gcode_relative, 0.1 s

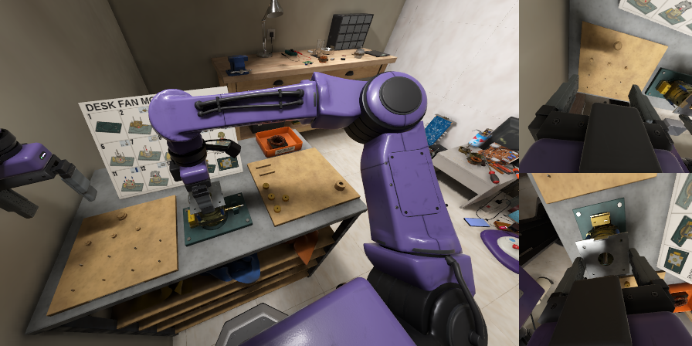R 425 -9 124, 0 -1 -100, 100 -6 0, 84. L 478 269 177, 0 0 -100, 0 -100 0, 94. Base. Head -23 46. Camera 125 -31 477, 64 -27 -72, -39 -92 0

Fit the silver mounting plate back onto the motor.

T1 G91 G1 X0.0 Y0.0 Z0.0 A0.0 B0.0 C0.0 S73.3
